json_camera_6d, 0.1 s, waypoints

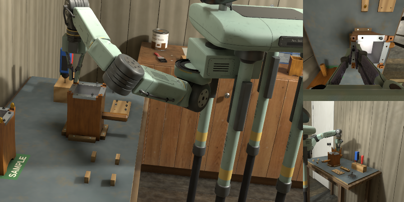R -276 -91 1646, -10 91 39, 99 11 0, 8. Base. Camera 816, 10 -91 -39
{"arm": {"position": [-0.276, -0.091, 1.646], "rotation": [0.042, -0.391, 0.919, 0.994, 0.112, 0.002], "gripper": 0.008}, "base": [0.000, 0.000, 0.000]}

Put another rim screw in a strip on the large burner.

{"arm": {"position": [-0.277, -0.084, 1.649], "rotation": [0.051, -0.393, 0.918, 0.994, 0.110, -0.008], "gripper": 0.000}, "base": [0.000, 0.000, 0.000]}
